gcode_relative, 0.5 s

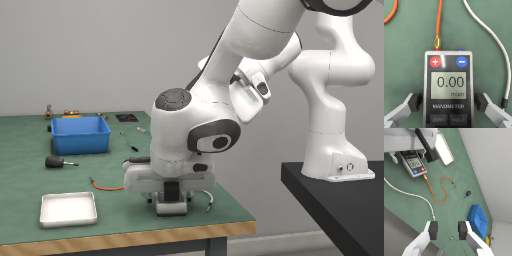R 460 -108 207, 80 11 -58, 57 -41 71, 30. L 569 65 22, 1 -49 -87, -100 -2 0, 80. Camera 621 1207 418, -9 -98 -20, -100 9 1

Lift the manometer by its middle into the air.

T1 G91 G1 X0.0 Y0.9 Z0.0 A-0.2 B-0.1 C0.0 S30.4
T2 G91 G1 X-0.2 Y0.4 Z1.8 A0.0 B0.0 C0.0 S54.9
